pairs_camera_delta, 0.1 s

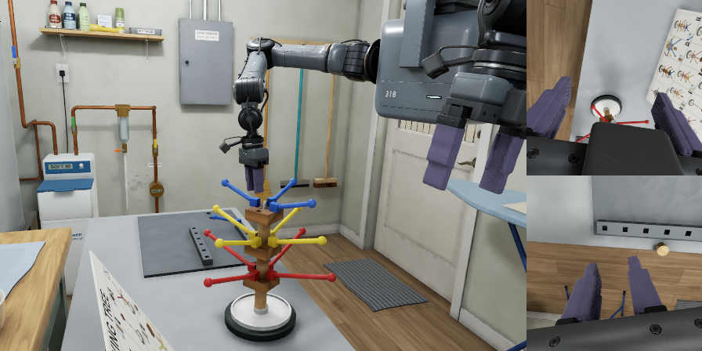R -25 37 1201, 5 98 20, -53 -14 84, 32. L 252 5 492, -19 95 25, -90 -6 -44, 94. Base. Camera 550, 4 -97 -24

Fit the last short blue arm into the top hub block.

R: position x=-11 y=+11 z=+53 rotation rx=+1.6 ry=+3.4 rz=+1.2 | L: position x=+0 y=+1 z=+1 rotation rx=+0.0 ry=+0.0 rz=-0.1 | base forward=+0 left=+0 turn_left=+0.0
